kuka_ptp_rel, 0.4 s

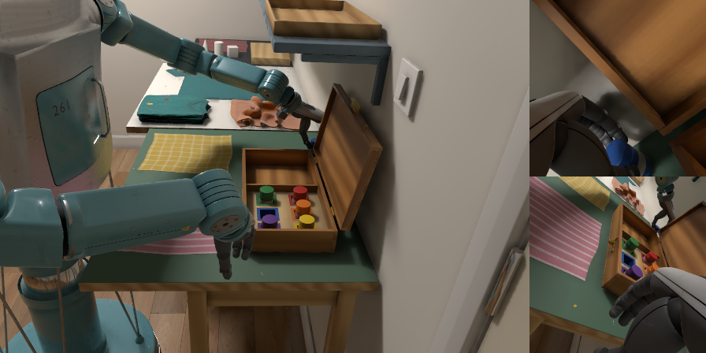R joints 75 47 -82 90 102 -53 -48, 503 -171 80, 0 0 -100, 17 98 0, 39, tips 15 20 124, 21 74 125, 4 75 125. L joints 50 50 -50 79 25 -51 54, 626 419 51, 16 6 -98, -93 -32 -18, 26, tips 15 -27 124, 21 -67 124, 4 -69 125. Torso joints 290. Base. Camera 618 -725 583, -11 86 -50, 99 15 5

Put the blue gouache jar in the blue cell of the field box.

R: PTP_REL {A1 -0.16, A2 -0.12, A3 -0.05, A4 -0.21, A5 0.00, A6 0.09, A7 -0.14}
R: GRIP(39.2)
L: PTP_REL {A1 1.14, A2 7.61, A3 0.57, A4 13.73, A5 5.53, A6 -6.78, A7 0.46}
L: GRIP(11.1)
L: SET_thumb({thumb_x 0.1, thumb_y -6.0, thumb_z -2.1})
L: SET_index({index_x 0.7, index_y 3.6, index_z -0.9})
L: SET_middle({middle_x 0.5, middle_y 1.6, middle_z -0.4})
SET_torso({t1 1.3})
